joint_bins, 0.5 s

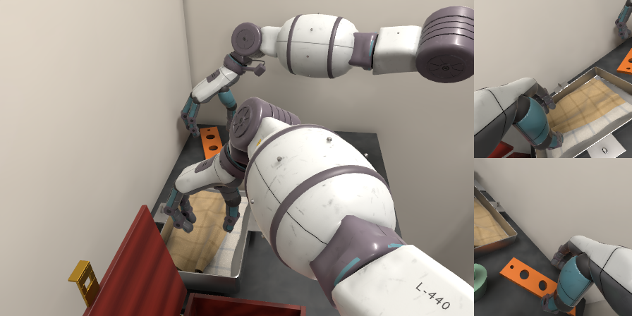R joints 72 22 -22 32 54 -59 -43, 956 -379 80, 1 0 -100, 88 47 1, 73, tips 21 11 153, 30 105 155, 6 105 154. L joints 76 21 -77 79 32 -72 67, 826 -16 96, -2 0 -100, -100 -8 2, 55, tips 21 -21 153, 30 -97 155, 6 -95 154. Torso joints 539. Base. Camera 590 493 622, 27 -78 -57, -95 -30 -3

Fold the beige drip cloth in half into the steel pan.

128 128 128 129 128 128 128 157 128 128 128 128 128 128 128 128 128 126 136 127 129 125 137 127 87 128 124 127 128 133 127 128 130 128 128 128 128 128
